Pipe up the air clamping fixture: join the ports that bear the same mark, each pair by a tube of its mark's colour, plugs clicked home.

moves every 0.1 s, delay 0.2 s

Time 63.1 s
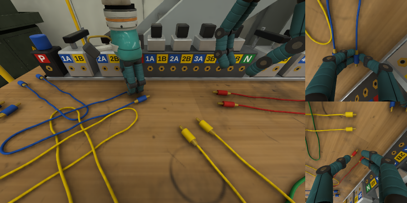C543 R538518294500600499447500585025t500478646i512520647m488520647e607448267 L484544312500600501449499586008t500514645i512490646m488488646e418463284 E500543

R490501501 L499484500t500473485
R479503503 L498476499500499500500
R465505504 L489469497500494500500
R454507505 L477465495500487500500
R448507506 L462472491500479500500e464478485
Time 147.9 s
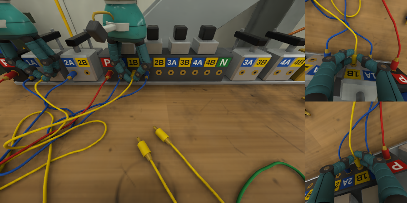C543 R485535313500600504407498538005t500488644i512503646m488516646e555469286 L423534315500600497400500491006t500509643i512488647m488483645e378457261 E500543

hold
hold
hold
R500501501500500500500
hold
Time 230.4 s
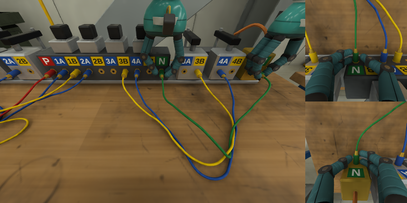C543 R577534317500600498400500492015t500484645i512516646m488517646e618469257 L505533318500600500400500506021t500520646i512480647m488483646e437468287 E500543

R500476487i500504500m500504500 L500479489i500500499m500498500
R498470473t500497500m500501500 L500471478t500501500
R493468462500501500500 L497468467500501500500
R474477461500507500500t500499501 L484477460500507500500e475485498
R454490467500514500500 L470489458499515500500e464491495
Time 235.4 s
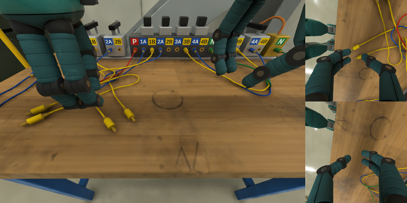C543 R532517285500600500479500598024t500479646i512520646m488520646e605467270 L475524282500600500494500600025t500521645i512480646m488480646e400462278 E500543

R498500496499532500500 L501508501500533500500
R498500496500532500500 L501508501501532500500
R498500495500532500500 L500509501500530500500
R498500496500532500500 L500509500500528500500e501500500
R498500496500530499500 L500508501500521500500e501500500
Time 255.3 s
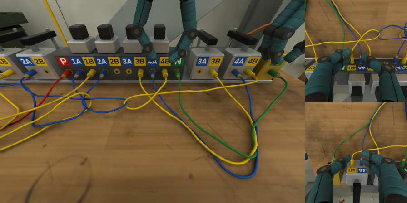C543 R561517301500600500401500488024t500478646i512520647m488521647e619466256 L499516303500600501400500499024t500521646i512480646m488479647e426452286 E500543

R438499491499468500500 L440501490499467500500e444495480
R439499491500466500500 L441500490500466501500
R438501491500466500500 L440501490500466501500
R438499491500466501500 L440499491500466500500
R438501491500466501500 L441500491499466500500
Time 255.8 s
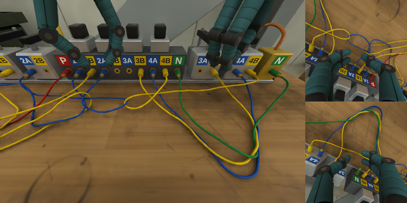C543 R530517296500600500421500439024t500478646i512520647m488521647e602470271 L470516297500600501415500448024t500521646i512480646m488479647e401449278 E500543

R439501491500466500500 L441501490499466501500
R442500491500468500500 L444501491500468501500
R446500492500471501500 L449500492500470500500e471490459
R458500494500477501500 L460500494500477500500
R472500496501484501500 L473500495500485501500
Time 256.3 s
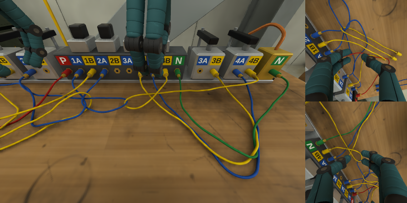C543 R497517292501600500472500404024t500478646i512520647m488521647e572471284 L437516293500600500462500408024t500521646i512480646m488479647e376446256 E500543

R486501498500491501500 L487501497499492501500
L496499500500497500500
R500500500500500500500
hold
hold
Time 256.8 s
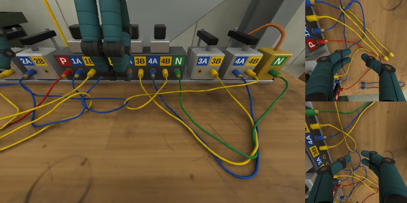C543 R486517290500600500493500400025t500478646i512520647m488521647e559470285 L427516291500600500482500402024t500521646i512480646m488479647e369444245 E500543

hold
hold
R501499501 L501500501
hold
R500500501
hold
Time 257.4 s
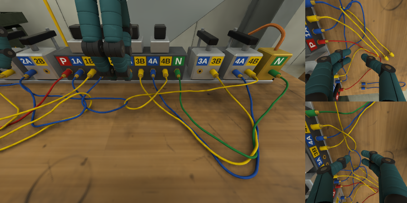C543 R486517291500600500493500400025t500478646i512520647m488521647e559470285 L427517291500600500482500402024t500521646i512480646m488479647e369444246 E500543

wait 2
B498503502
B496508505
B493512508
B490516510
B487520512
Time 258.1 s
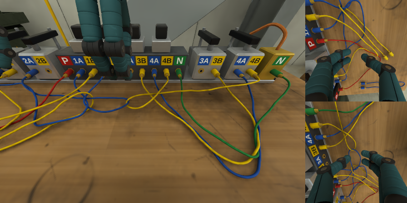C544 R486517291500600500493500400025t500478646i512520647m488521647e559470285 L427516291500600500482500402024t500521646i512480646m488479647e369444246 E500543

B485524515
B484527517
B482529519
B480531520
B479534521
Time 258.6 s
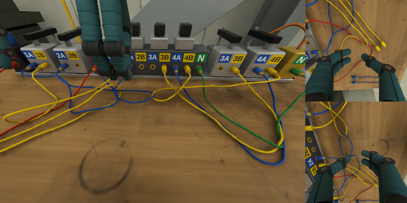C543 R486517291500600500493500400025t500478646i512520647m488521647e559470285 L427516291500600500482500402024t500521646i512480646m488479647e369444246 E500543

B478536523
B477536524
B477536524
L501500500 B477537523
B477537523
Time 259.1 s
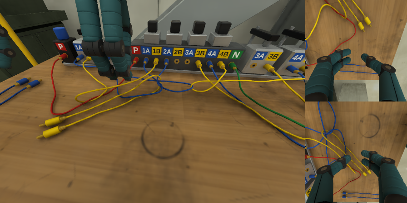C543 R486517291500600500493500400025t500478646i512520647m488521647e560470285 L427517291500600500482500402024t500521646i512480646m488479647e369444246 E500543

B478535522
B479534522
B480532520
B481529519
B483526517
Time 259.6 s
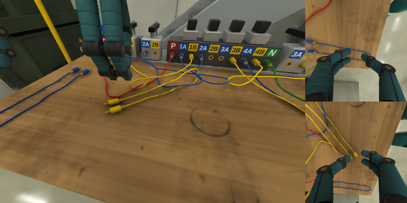C543 R486517291500600500493500400025t500478646i512520647m488521647e557470284 L427517291500600500482500402024t500521646i512480646m488479647e367444244 E500543

B486523515
B488520512
B490516510
B493512508
B495508505
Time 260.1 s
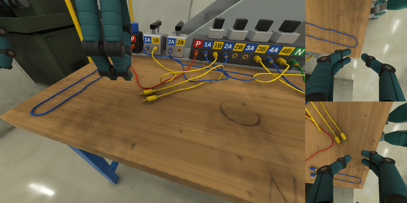C543 R486517291500600500493500400025t500478646i512520647m488521647e560470285 L427517291500600500482500402024t500521646i512480646m488479647e369444246 E500543

hold
hold
hold
hold
hold
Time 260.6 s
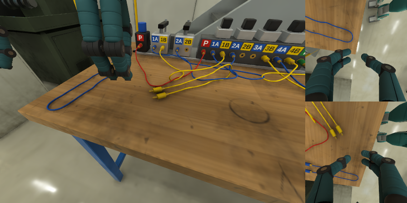C543 R486517291500600500493500400025t500478646i512520647m488521647e559470285 L427517291500600500482500402024t500521646i512480646m488479647e369444246 E500543

R508503506500493500500 L507500504500495500500
R518506513500486500500 L517500511500490500500
R528512522500479500500 L529501518500485500500
R534518526500474500500 L536501522500480500500
R532526524500478500500 L537501522500478500500
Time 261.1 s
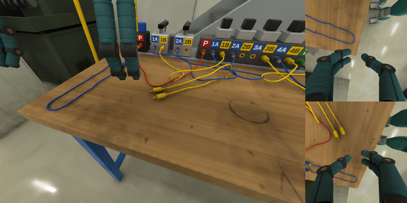C543 R490518293500600500503500400025t500478646i512520647m488521647e563470285 L431517294500600500489500401024t500521646i512480646m488479647e372445250 E500543

R525530519500485501500 L534501521500480500500
R517527513 L525501516501485500500
R510519507500498500500 L516501510501490500500
R504510503 L508500505500495500500
hold
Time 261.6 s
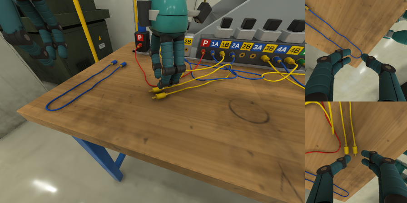C543 R505532304500600500535500406025t500478646i512520647m488521647e576476282 L449517304500600500524500403024t500521646i512480646m488479647e385448266 E500543

hold
hold
R500511497500499500500
R501521495
R501516496
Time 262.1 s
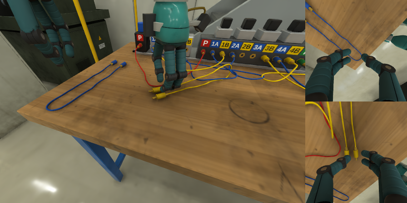C543 R506535305500600500536500407025t500478646i512520647m488521647e577477281 L451517306500600500529500404024t500521646i512480646m488479647e387449268 E500543

R500505499
hold
hold
hold
R500502500
R500504500
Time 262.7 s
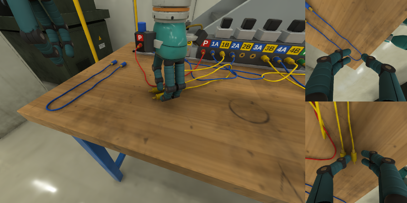C543 R506540304500600500536500407025t500478646i512520647m488521647e577481280 L451517305500600500528500404024t500521646i512480646m488479647e387449268 E500543

R500506500
R500505502
R499503504
R498502504
hold
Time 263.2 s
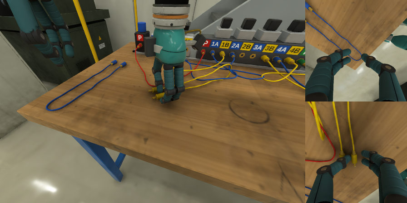C543 R506543305500600500536500407024t500479646i512520647m488521647e576482280 L451517305500600500528500404024t500521646i512480646m488479647e387449268 E500543

hold
hold
hold
hold
hold
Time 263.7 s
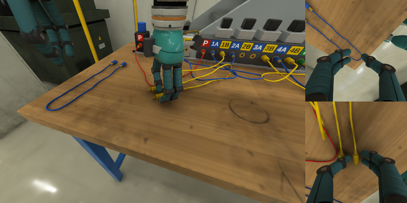C543 R506543305500600500536500407024t500479646i512520647m488521647e576482280 L451517305500600500528500404024t500521646i512480646m488479647e387449268 E500543

R501502501
R501503501
R501503501
R500503500t500505500i500496500m500496500
R500504500t500505500i500495500m500495500
Rt500505500i500495500m500495500
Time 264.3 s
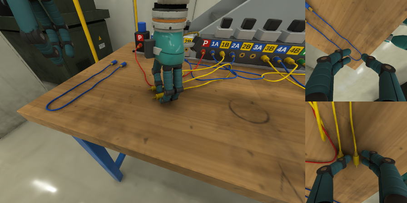C543 R506544306500600500536500407024t500479646i512520647m488520647e576482280 L451517305500600500528500404024t500521646i512480646m488479647e387449268 E500543

Rt500506500i500495500m500495500
Ri500495500m500495500
R501505498t500506500i500495500m500495500
Rt500506500i500495500m500495500
Rt500502499i500494500m500499500
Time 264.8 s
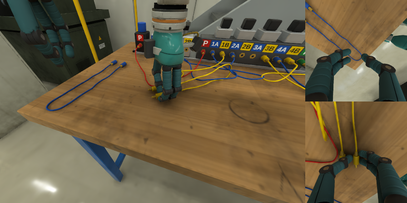C543 R506544306500600501536501407013t500483646i512513647m488514647e576482280 L451518305500600500528500404024t500521646i512480646m488479647e387449268 E500543

Rt500508497i500495498m500495498
Rt500519491i500488494m500487494
Rt500529484i500482490m500480490
Rt500530483i500480489m500478489
R501504498
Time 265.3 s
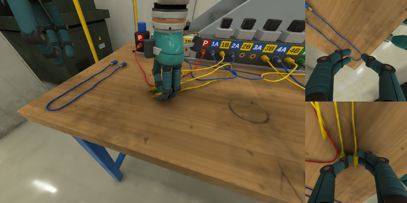C543 R506544306500600501536501407008t500485646i512509647m488511647e576482280 L451517305500600500528500404024t500521646i512480646m488479647e387449268 E500543

hold
R501503498
R501499498
R501493498 L502500500
R500484500 L511500501
R501477499 L523501503e517499513
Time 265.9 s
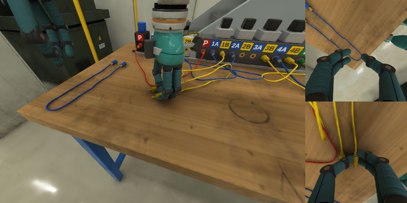C543 R506544305500600500536500407006t500486645i512509646m488510646e576482280 L451517305500600500529500404024t500521646i512480646m488479647e387449268 E500543

R508471494 L538503505e529501521
R516465490 L550504506e539504526
R526471482 L556504507e545506526
R535481475 L557505507e548506523
R539487472 L557506507
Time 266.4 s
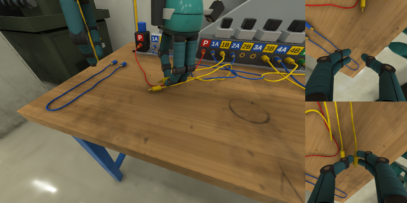C543 R511528302500600500536500407006t500486645i512509646m488510646e581475281 L470518308500600500528500404024t500521646i512480646m488479647e399450277 E500543

R539489472 L555510506
R536490474 L547520506501499499500
R533491476 L536529505
R524494482 L522528502
R516496488 L512519501
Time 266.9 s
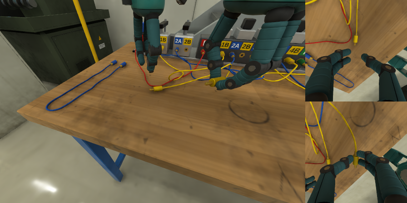C543 R532521286499600500536501407006t500486645i512509646m488510646e605470269 L500527311500600500529500404024t500521646i512480646m488479647e430458287 E500543

R507498494 L505510501
L501504501
hold
R500500501
L501500499500501500500
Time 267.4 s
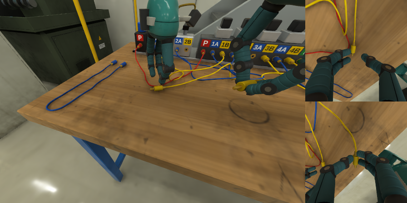C543 R537520282500600500536500407006t500486645i512509646m488510646e609468266 L503533311500600500529500404024t500521646i512480646m488479647e433461287 E500543

L504502499500502500500
L507505499500503500500
L508510499500504500500
L508514499500505500500e510505500
L505513499500504500500
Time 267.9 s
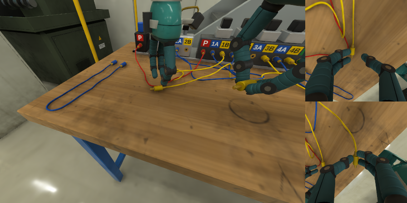C543 R537520283500600500536500407006t500486645i512509646m488510646e609468266 L505534311500600500526500403024t500521646i512480646m488479647e435462287 E500543

L502508500
L500505500500501500500
L500502501
L499503504
L498506507
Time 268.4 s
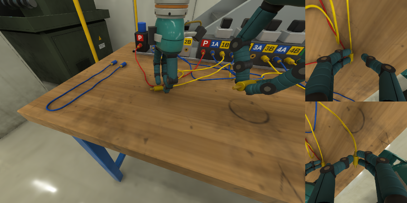C543 R537520283500600500536500407006t500486645i512509646m488510646e609468266 L507539311500600500521500402024t500521646i512480646m488479647e438464287 E500543

L498509508
L498509508
L497506505
L496502501
hold
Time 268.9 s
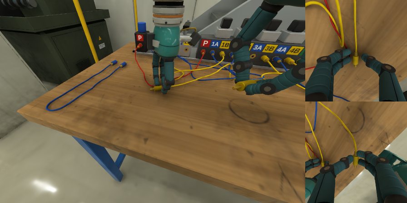C543 R537520283500600500536500407006t500486645i512509646m488510646e609468266 L506543314500600500521500402024t500521646i512480646m488480646e439467287 E500543

hold
Li500499501
hold
Lm500498501
L498503500
R500500500 L498504499499499500500i500498501
L497505499
L497506499t500495500i500504501m500503501
L497507499i500505500m500504500
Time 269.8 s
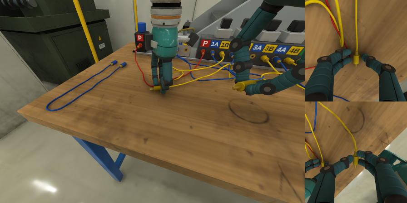C543 R537520283500600500536500407006t500486645i512509646m488510646e609468266 L506543314501600501521500402024t500521646i512480647m488480646e438467287 E500543

L498508499t500495500i500505500m500504500
Lt500495500i500506500m500505500
Lt500495500i500500501
Lt500495500i500499500m500499501
Lt500494500i500499500
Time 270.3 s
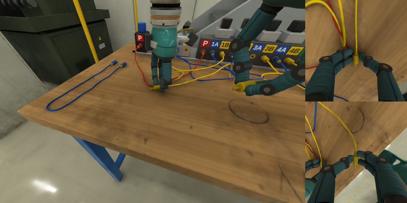C543 R537520283500600500536500407006t500486645i512509646m488510646e609468266 L505543315501600501521501402013t500514646i512484647m488484646e438467287 E500543

Lt500490496i500509498m500508498
Lt500481489i500518494m500517494
Lt500474483i500525490m500524490
hold
Lt500480488i500520492m500520492
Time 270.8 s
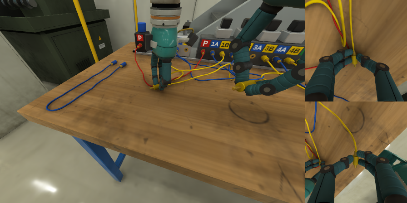C543 R537520283500600500536500407006t500486645i512509646m488510646e609468266 L505543315500600501521501402006t500507644i512485646m488484646e438467287 E500543

Lt500484491i500517494m500517494
Lt500488494i500514496m500514496
L498506495t500492496i500511497m500511497
L498502496t500496498i500508498m500508498
L498497496t500499499i500505499m500505499
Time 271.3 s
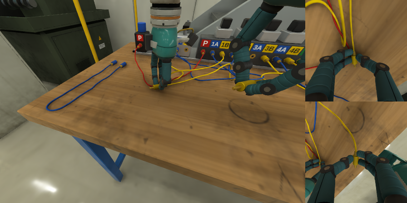C543 R537520283500600500536500407006t500486645i512509646m488510646e609468266 L505543315500600501521501402006t500507644i512485646m488484646e438467287 E500543

L499494497t500498499
L500491500
L500486500
L500483500
L500489500
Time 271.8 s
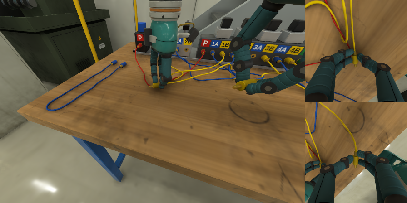C543 R537519283500600500536500407006t500486645i512509646m488510646e609468266 L505540314500600500521500402008t500510645i512486646m488485646e437466287 E500543

L500497500
hold
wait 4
L501502499
hold
L500501500
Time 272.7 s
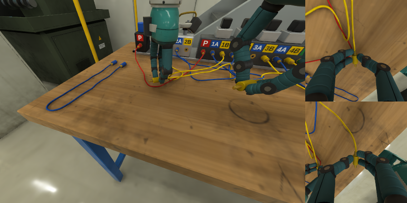C543 R537520283500600500536500407006t500486645i512509646m488510646e609468266 L505536314500600500521500402008t500510645i512486646m488485646e436463287 E500543

hold
R500500501500501500500 L499498500
R503499504500507500500 L499490498
R507498509500514500500 L497481494500502500500
R511497515500523499500 L489473484500508500500e483479499
R513496519500530499500 L482470474500515500500
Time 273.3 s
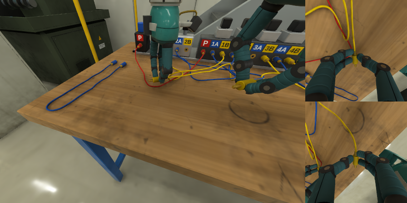C543 R537519283500600500532500405006t500486645i512509646m488510646e610468265 L505534314500600500522500402008t500510645i512486646m488485646e436462287 E500543

R514495520500532500500 L478472469500524500500
R513496518500530500500 L478478468499530501500
R510497515501524500500 L483484475499526501500
R507498510501516500500 L488490484499517500500
L494495492499508500500t500497499m500503499
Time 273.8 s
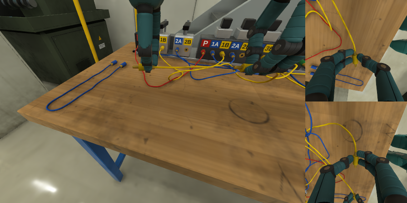C543 R544517293500600500480500402006t500486645i512509646m488510646e612466263 L496520300500600501487501401008t500510645i512486646m488485646e423452285 E500543

R501500501500502499500 Lt500497499i500502499m500503499
L500501500500500500500t500500502i500502501m500502501
Lm500501502
L500500500t500500502i500502501m500501501
R500500500 L500500500t500504501i500499501m500499501
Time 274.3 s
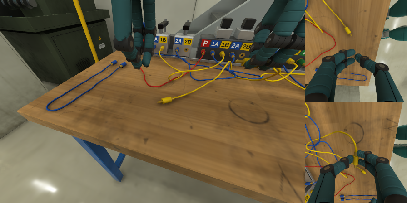C543 R546517295501600500466500406006t500486645i512509646m488510646e613466263 L492517296500600500471500404000t500505643i512490645m488490645e419451284 E500543

L504501501500496500500t500514500i500490500m500491500
L510504502500490500500t500515500i500488500m500490500
L516507504500481500500
L522511506500474500500
L524516506500472500500m500498500
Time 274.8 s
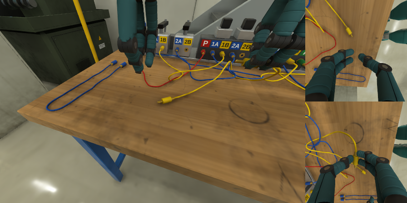C543 R546517295501600500466501406006t500486645i512509646m488510646e613466263 L495518297500600500482500402019t500519645i512483646m488483646e423452285 E500543

L523520505500472500500
L519522504501477500500
L515522503501484500500
L510518502500491500500
L507513502
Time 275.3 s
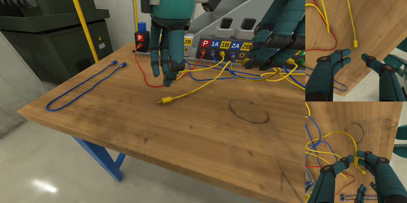C543 R546517295501600500466501406006t500486645i512509646m488510646e613466263 L506527299500600500526500404025t500521645i512479647m488480646e433457287 E500543

L503508501
L501503500
hold
hold
hold
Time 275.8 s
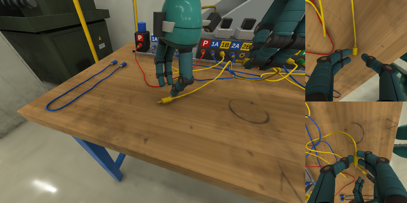C543 R546517295501600500466501406006t500486645i512509646m488510646e613466263 L509533300500600500534500406025t500521645i512479647m488480646e437461287 E500543

hold
hold
L499499500
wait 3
L501505502e502499500
L501510503500499500500
L502514503
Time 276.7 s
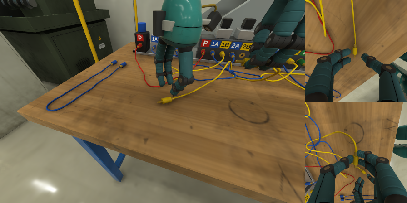C543 R546517295501600500466500406006t500486645i512509646m488510646e613466263 L509533300500600500534500406025t500521645i512479647m488480646e437461287 E500543

L501517502
L501517501
L500515500
L500511500
L500508500t500496500i500504500m500504500
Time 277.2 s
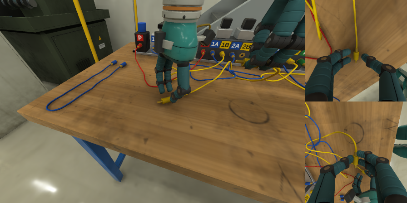C543 R546517295501600500466500406006t500486645i512509646m488510646e613466263 L510541301500600500535500406025t500521645i512479647m488480646e439466287 E500543

L500505500t500495500i500505500m500505500
L500504499
L500504499500500500500t500495500i500505500m500505500
Li500505500m500505500
Lt500495500i500505500m500505500
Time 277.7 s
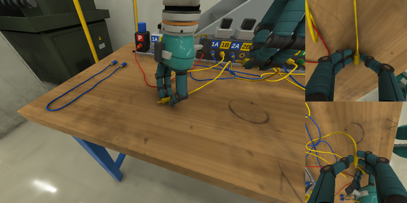C543 R546517295501600500466501406006t500486645i512509646m488510646e613466263 L510544301500600500535500406018t500518645i512482646m488484646e439467287 E500543

Lt500495500i500505500m500505500
Lt500501500i500505500m500499500
Lt500501500i500505500m500499500
Lt500494498i500503499m500505499
Lt500482493i500510496m500514495
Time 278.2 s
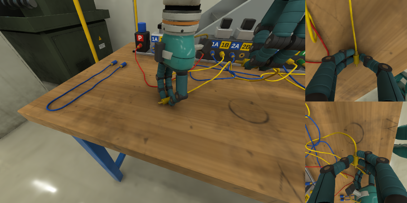C543 R546517295501600500466500406006t500486645i512509646m488510646e613466263 L510544301500600500535500406010t500515646i512488647m488487647e439467287 E500543

Lt500472485i500517491m500521490
Lt500471484i500520490m500523489
Li500521489
L499503499
L499499499
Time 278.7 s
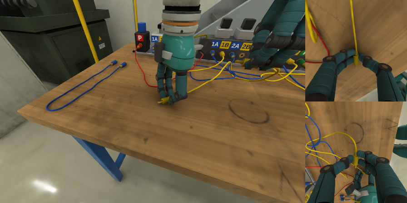C543 R546517295501600500466500406006t500486645i512509646m488510646e613466263 L510544301500600500535500406006t500513645i512491646m488488646e439467287 E500543

R500500500500502500500 L499493499
R502498501500507500500 L500483500
R504497501500514500500 L499474500500501500500
R506497502500523500500 L494464499500507500500
R508497503500531500500 L488456497500516500500e484471499
R509496503500533500500 L481456495500525500500
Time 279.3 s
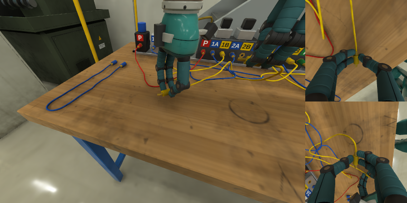C543 R547516296501600500452500412006t500486645i512509646m488510646e613465262 L509535301500600500533500406006t500513645i512490646m488488646e438463287 E500543

R508496502500530500500 L475462493499530500500
R506498502500523500500 L478474494499525500500
R504499502500515500500 L486483496499517500500
R502500501500507500500 L493492498499509501500
R500500500500502500500
